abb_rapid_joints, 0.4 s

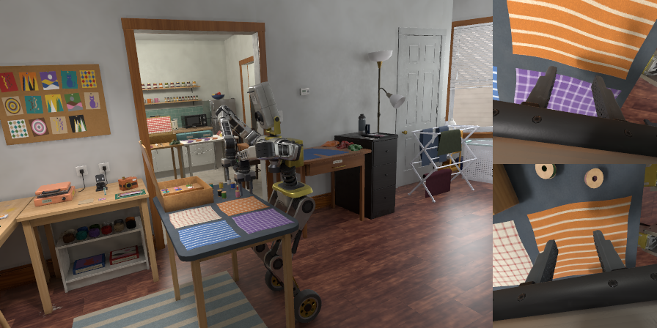R joints 142 19 -130 130 -55 51 -12, 292 -81 956, 0 0 -100, -100 -4 0, 50. L joints 105 37 -107 134 94 -76 5, 287 106 905, 0 0 -100, -100 0 0, 50. Torso joints 369. Base. Camera 884 1584 1416, -37 -90 -21, -92 40 -7
T_ROB_R: MoveAbsJ [141.8,18.6,-130.3,129.8,-55.1,50.6,-12.5], vmax, fine, tool0;
T_ROB_R: g_MoveTo 50.2;
T_ROB_L: MoveAbsJ [105.4,37.1,-107.4,134.3,93.5,-75.7,5.2], vmax, fine, tool0;
T_ROB_L: g_MoveTo 49.8;
Set_torso [368.6];
Set_base [0.0,0.0,0.0];

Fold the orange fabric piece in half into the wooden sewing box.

T_ROB_R: MoveAbsJ [131.9,10.4,-137.3,130.7,-71.6,38.7,2.0], vmax, fine, tool0;
T_ROB_L: MoveAbsJ [100.6,35.4,-113.0,133.2,84.8,-71.7,7.3], vmax, fine, tool0;
Set_base [-0.2,0.0,0.0];
